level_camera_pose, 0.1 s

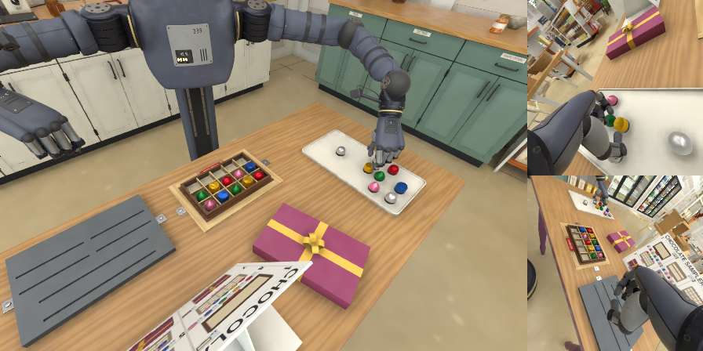R -372 335 364, 0 100 0, 98 0 -19, 0, tips 17 35 107, 18 58 108, 7 43 74, -10 40 66, -21 39 60. L 345 490 540, 0 100 0, 12 0 99, 22, tips 16 -21 107, 17 -73 108, 6 -44 74, -10 -40 66, -21 -39 60. Base. Camera 515, 3 72 69, 100 -4 0
R407584341500600500598500481000t500500500i500500500m500500500r500500500l500500500 L586623385500600500512500599022t500500500i500500500m500500500r500500500l500500500 B500500500

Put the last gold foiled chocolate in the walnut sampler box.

R407584341500600500598500481001m500501500r500500499l500501499 L586626385500600500512500599016t501495500i501505500
